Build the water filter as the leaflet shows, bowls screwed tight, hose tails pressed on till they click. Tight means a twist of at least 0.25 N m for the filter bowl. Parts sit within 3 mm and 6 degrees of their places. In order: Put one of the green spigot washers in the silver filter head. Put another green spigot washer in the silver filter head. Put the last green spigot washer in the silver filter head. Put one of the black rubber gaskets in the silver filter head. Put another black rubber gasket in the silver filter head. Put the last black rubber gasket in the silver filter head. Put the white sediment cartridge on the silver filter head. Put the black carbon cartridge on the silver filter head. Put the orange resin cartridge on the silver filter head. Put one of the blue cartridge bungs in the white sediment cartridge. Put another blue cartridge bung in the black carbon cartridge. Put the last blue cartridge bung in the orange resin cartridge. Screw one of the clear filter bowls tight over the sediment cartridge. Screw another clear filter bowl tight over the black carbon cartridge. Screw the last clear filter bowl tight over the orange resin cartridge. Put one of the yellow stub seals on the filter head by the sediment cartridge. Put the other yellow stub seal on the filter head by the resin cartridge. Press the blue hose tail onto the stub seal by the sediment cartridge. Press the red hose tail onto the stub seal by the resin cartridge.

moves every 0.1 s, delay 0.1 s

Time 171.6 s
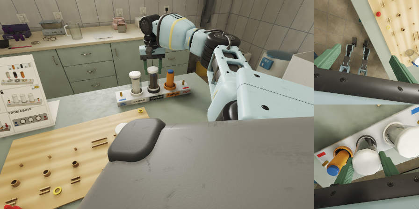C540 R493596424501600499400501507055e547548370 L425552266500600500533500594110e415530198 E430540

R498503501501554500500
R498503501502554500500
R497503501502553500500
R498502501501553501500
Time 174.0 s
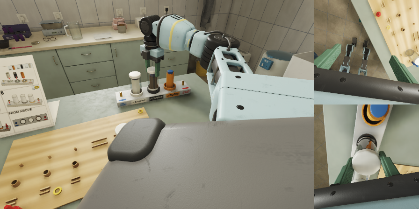C540 R493597424500600500555500416055e547549370 L425553266500600500533500594110e415531198 E430540

R499501501501525500500
R499501501500519499500
R499501501500518499500
R499501501500518499500
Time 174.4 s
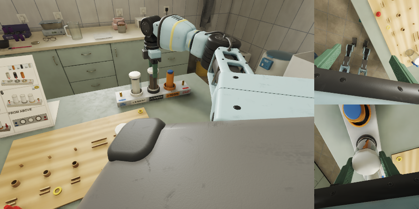C540 R493597424500600500525500403055e547549370 L425553266500600500533500594110e415530198 E430540

R499501501500520499500
R499501501501533499500
R499501501501542499500e499499501
R499501501501529499500
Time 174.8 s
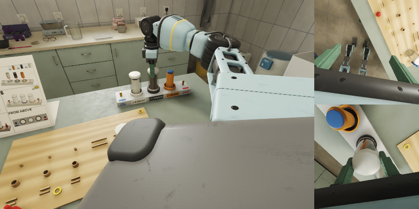C540 R493597424500600500478500403055e547549370 L425553266500600500533500594110e415531198 E430540

R499501501501511499500
hold
hold
R500500500500500500500
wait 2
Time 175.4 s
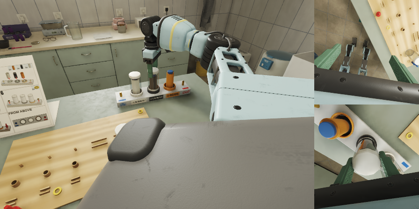C540 R493597424500600500468500405055e547549370 L425553266500600500533500594110e415531198 E430540

hold
R499500501500491499514
R498501501500481499509
R499501500500466500500
R500500500500453501500
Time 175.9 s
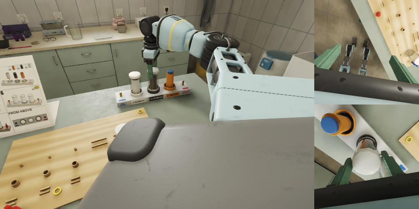C540 R493597424500600500488500401064e547550370 L425553266500600500533500594110e415531198 E430540

R500500500499447501500
R500500500499446500500
R500500500500445500500
R500500500500445500500
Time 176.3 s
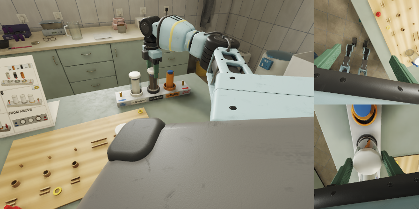C540 R493597424500600500564500423064e547550370 L425553266500600500533500594110e415531198 E430540

R500500500499446500500
R500500500499446500500
R500500500499446500500
R500500500499445500500
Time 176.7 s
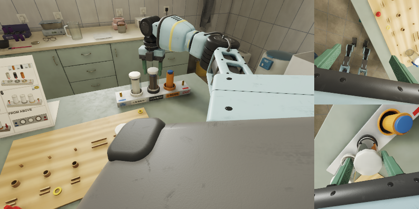C540 R493597424500600500600500495064e547550370 L425553266500600500533500594110e415531198 E430540

R500500500499446500500
R500500500499446500500
R500500500499445501500
R500500500499445501500
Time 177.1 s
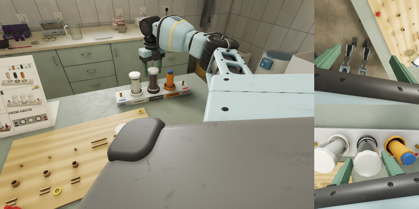C540 R493597424500600500570500571064e547550370 L425553266500600500533500594110e415531198 E430540

R501500500500446500500
R500500499500446500500
R500500500499446500500e500497501
R500501500499445500500
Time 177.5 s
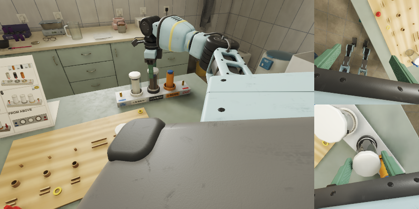C540 R493597424500600500495500600064e546550370 L425553266500600500533500594110e415531198 E430540

R499500500500446501500
R500501500500446500500
R501500500499445500500
R500500500499445500500
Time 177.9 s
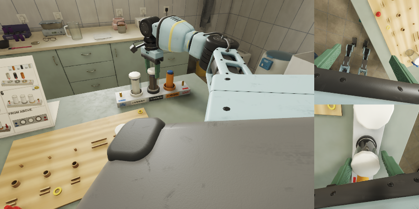C540 R493598424500600500422500563064e546550370 L425554266500600500533500594110e415531198 E430540

R500500500499446500500
R500500500499446501500
R500500500500446501500
R500500500500451500482
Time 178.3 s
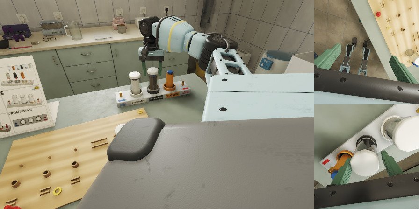C540 R493598424500600500401500485064e547550370 L425554266500600500533500594110e415531198 E430540

R500500500500476500500
R500501500500506500500
R498501500500532500500
R498501500500548500500
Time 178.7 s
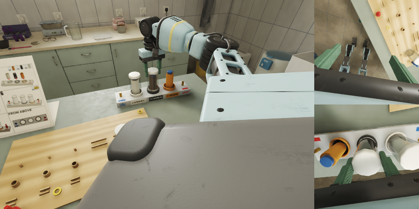C540 R493598424501600500406501466055e546551370 L424554266500600500533500594110e415531198 E430540

R498501500501554500500
R498501500501556500500
R497501500501556499500e500498501
R497501500501556499500
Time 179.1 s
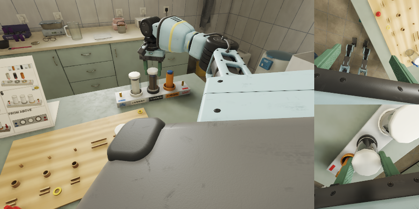C540 R493598424500600499411500545055e546550370 L424554266500600500533500594110e415531198 E430540

R497501500501556500500
R497501500501555500500
R497501500501556500500
R496501500501556500500
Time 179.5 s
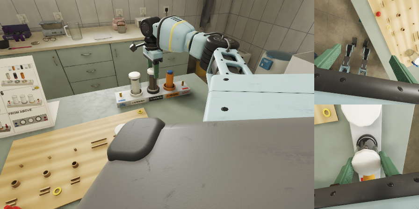C540 R493598424500600499473501596055e547550370 L424554266500600500533500594110e415531198 E430540

R496501501501555500500
R496500501501555500500
R496500501502556499500
R497500501502556499500
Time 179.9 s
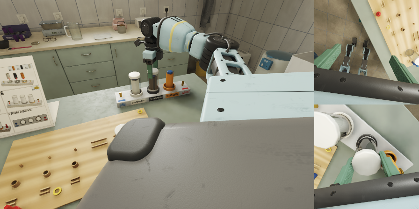C540 R493598424500600499553501584055e546551370 L424554266500600500533500594110e415531198 E430540

R497500501502556500500
R497500502502556499500
R497500502502556499500
R497500502502556499500
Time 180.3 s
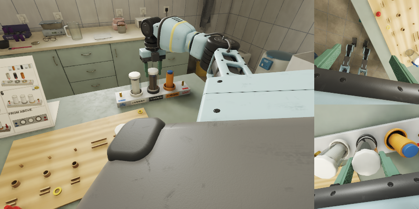C540 R493598424499600499599501516055e547551370 L424554266500600500533500594110e415531198 E430540

R497500502502555498500e499498501
R498500502501555498500
R498500501501556499500
R498500501501556499500
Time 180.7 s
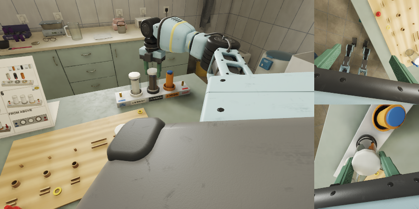C540 R493598424499600500578501438055e547550370 L424554266500600500533500594110e415531198 E430540

R498500501501556499500
R498499501501556499500
R498499501500556499500
R498499501500552499500
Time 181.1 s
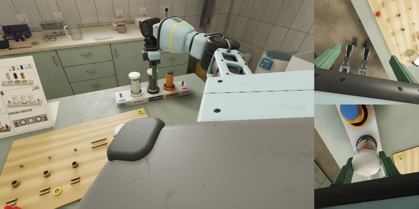C540 R493598424500600500506500400055e547551370 L424554266500600500533500594110e415531198 E430540

R498499501501532499500
R498499501501512500500
hold
hold
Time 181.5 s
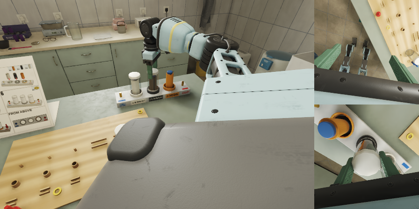C540 R493598424500600500468500405055e547551370 L424554266500600500533500594110e415531198 E430540

R500500500500500500500
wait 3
R499500500500493500515
R498499501500483500509
R498499501500467500500
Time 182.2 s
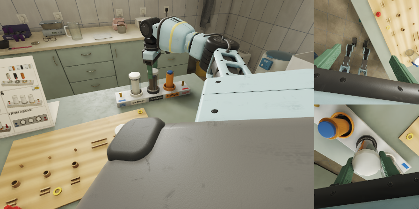C540 R493598424500600500476500403065e546551370 L424554266500600500533500594110e415531198 E430540

R500500500500453500500
R501500500500447500500
R500500500499446500500
R500500500499445500500
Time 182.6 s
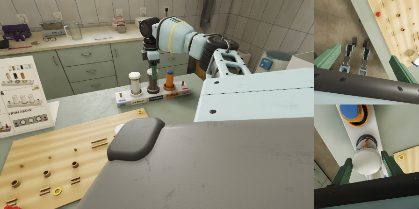C540 R492598424500600501545501410064e547551370 L424554266500600500533500594110e415531198 E430540

R500500500499445501500
R500500500499446501500
R500500500500446500500
R500500500500446500500
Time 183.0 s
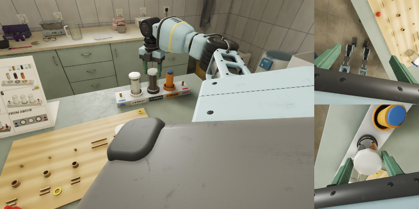C540 R492598424499600500596501473064e547551370 L424554266500600500533500594110e415531198 E430540

R500500500499445500500
R500500500499445500500
R500500500499446500500
R500500500499446500500
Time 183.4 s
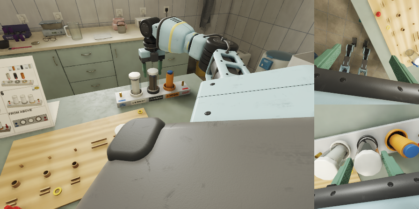C540 R492598424499600500584500554064e546552370 L424554266500600500533500594110e415531198 E430540

R500500499499446501500
R500500500499445501500
R500500500500445500500
R500500500500446500500e501497501
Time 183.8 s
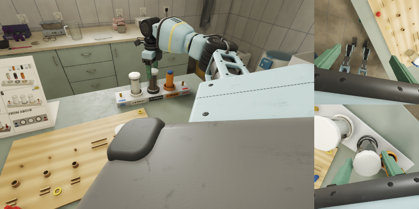C540 R492598424500600499516501599064e546552370 L424554266500600500533500594110e415531198 E430540

R500500500499446500500
R500500500499446501500
R500501500500445501500
R500500500500445500500
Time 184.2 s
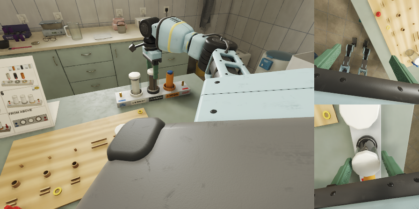C540 R492598424500600499438501579064e546551370 L424554266500600500533500594110e415531198 E430540

R500500500499446500500
R500500500499446500500
R500500500500445501500
R500500500500446501500
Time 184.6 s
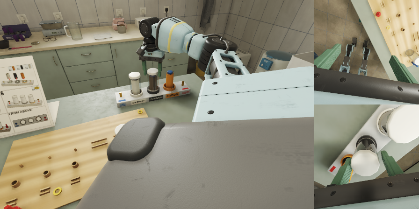C540 R492598424501600500400501507064e546551370 L424554266500600500533500594110e415531198 E430540

R500500500499451500482
R500500500499476500500
R500501500500506500500
R498501500501532500500
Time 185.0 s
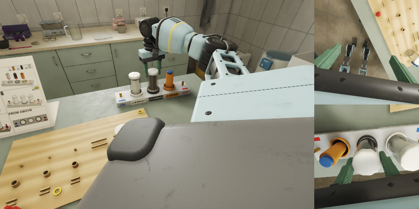C540 R493598424501600500410501457055e546552370 L424554266500600500533500594110e415531197 E430540

R498501500501548500500
R498501500501555500500
R498501499501556499500
R498501499501556499500e501497501
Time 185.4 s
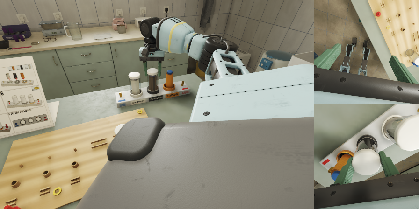C540 R493598424500600499404500526055e546552370 L424554266500600500533500594110e415531198 E430540

R497501500501555499500
R497501500501555499500
R497501500501556499500
R497501500501556499500
